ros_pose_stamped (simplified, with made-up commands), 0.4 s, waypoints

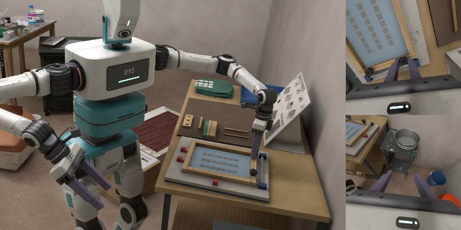R 450 -339 992, 54 45 -71, 64 -77 0, 80. L 514 402 892, 0 0 -100, -36 93 0, 29. Base. Camera 1178 -876 1719, -60 67 -45, 71 70 9
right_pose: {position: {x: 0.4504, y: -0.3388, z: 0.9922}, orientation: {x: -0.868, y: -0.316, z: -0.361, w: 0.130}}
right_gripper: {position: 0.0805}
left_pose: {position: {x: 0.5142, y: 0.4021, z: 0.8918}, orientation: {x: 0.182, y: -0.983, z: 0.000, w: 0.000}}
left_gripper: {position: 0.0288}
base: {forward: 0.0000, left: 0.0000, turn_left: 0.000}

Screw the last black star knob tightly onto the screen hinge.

right_pose: {position: {x: 0.4506, y: -0.3383, z: 0.9923}, orientation: {x: -0.869, y: -0.315, z: -0.359, w: 0.129}}
right_gripper: {position: 0.0815}
left_pose: {position: {x: 0.5142, y: 0.4038, z: 0.8905}, orientation: {x: -0.016, y: -1.000, z: 0.000, w: 0.000}}
left_gripper: {position: 0.0398}
base: {forward: -0.0006, left: -0.0002, turn_left: 0.000}
